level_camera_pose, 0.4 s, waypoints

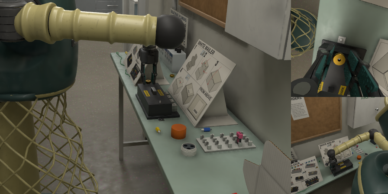R 28 591 1648, 0 100 0, 99 0 15, 34. Camera 1532, 1 38 92, 100 -2 0
R507648662500600500599500515034

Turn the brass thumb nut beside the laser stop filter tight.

R507648662500600500555500583034
